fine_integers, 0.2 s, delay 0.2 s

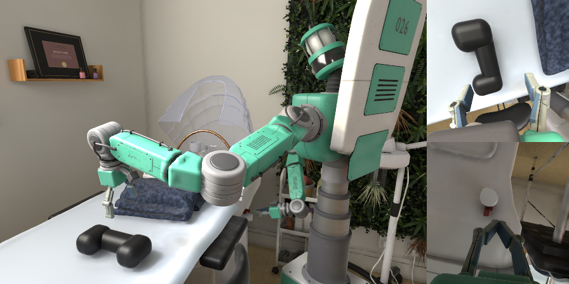R 353 65 -7, 86 40 -31, -42 91 0, 0. L 255 761 279, 9 -15 -98, 49 -85 18, 92. Base. Camera -500 1003 637, 77 -60 -22, -61 -79 0
35327,6495,-695,-4064,18513,2925,0,25464,76150,27915,28670,7721,737,9169,0,0,0

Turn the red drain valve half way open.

35419,6486,-660,-4118,18529,2923,18,25444,75775,28695,28641,7704,660,9171,5,-3,-2
